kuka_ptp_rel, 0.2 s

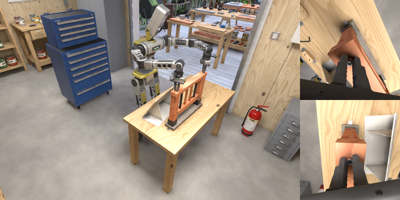R joints 96 35 -85 57 -91 100 96, 573 -293 1095, 0 -1 -100, -96 -27 0, 12. L joints 97 16 -85 54 -89 99 -96, 576 126 1097, 0 0 -100, 71 -70 0, 11. Torso joints 470. Base. Camera 1201 -1310 1860, -53 60 -59, 74 67 2

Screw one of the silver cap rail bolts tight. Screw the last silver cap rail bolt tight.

R: PTP_REL {A1 -0.11, A2 -0.14, A3 0.19, A4 -0.30, A5 -0.29, A6 0.24, A7 23.49}
R: GRIP(0.0)
L: PTP_REL {A1 -0.02, A2 -0.29, A3 0.01, A4 -0.54, A5 -0.13, A6 0.16, A7 -24.01}
L: GRIP(0.0)
